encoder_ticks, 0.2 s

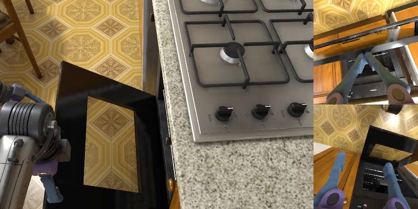R joints 95 11 -84 91 95 -97 81, 445 10 814, 0 0 -100, 0 100 0, 100. L joints -52 46 3 136 -10 -38 54, 314 351 574, 77 0 -64, 0 100 0, 0. Torso joints 15. Camera 612 -253 1438, 9 57 -82, 99 -9 5
3130,2169,1092,3085,3132,947,2971,100,1455,2573,2082,3596,1937,1620,2658,0,15

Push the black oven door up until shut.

3130,2168,1091,3085,3131,947,2971,100,1473,2522,2041,3524,1885,1678,2654,0,15
